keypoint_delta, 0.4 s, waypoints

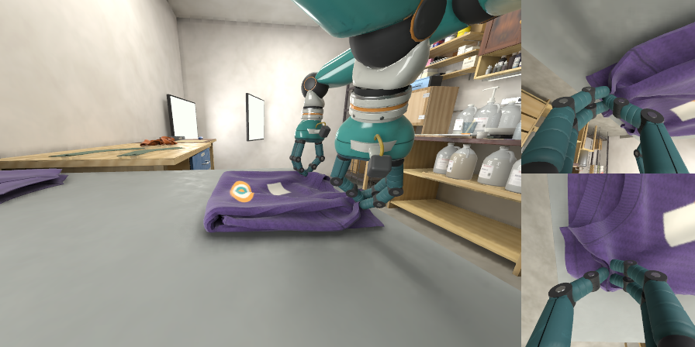R 138 119 510, -4 100 -2, -96 -4 -28, 0, tips 0 -8 142, 12 10 144, -12 9 144. L 174 113 283, 21 91 37, -90 3 44, 0, tips 0 2 141, 12 -6 144, -12 -5 144. Base. Head -46 14. Camera 161, 0 24 97, 100 0 0

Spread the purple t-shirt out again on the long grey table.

R485470500503500501503501502t500524484i500479490m500480490 L485469506491505488493504493t500479486i500519490m500520489 B500500500
